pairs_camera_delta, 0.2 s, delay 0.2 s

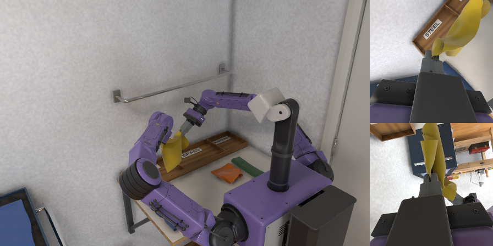R -17 48 1467, -62 77 -12, 58 35 -74, 2. L -120 72 1348, -16 34 93, 87 50 -3, 2. Base. Camera 1001, -3 -89 -45

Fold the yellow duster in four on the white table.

R: position x=+3 y=+3 z=-3 rotation rx=-1.1 ry=-0.5 rz=+1.3 grip=-2 | L: position x=+10 y=-43 z=-15 rotation rx=-8.2 ry=+9.0 rz=+10.4 grip=-2
